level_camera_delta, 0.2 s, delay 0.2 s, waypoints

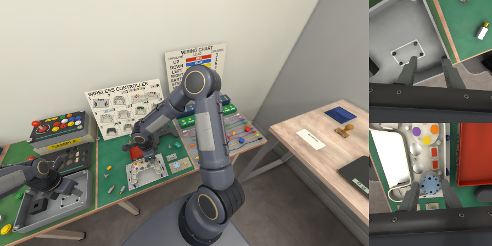R -173 665 344, 0 100 0, -38 0 93, 38. L -472 639 170, 0 100 0, 99 0 -15, 45. Base. Camera 1528, 0 75 66, 100 0 0

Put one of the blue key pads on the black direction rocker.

R499503500500500500497 L500500500500501500500 B501500500
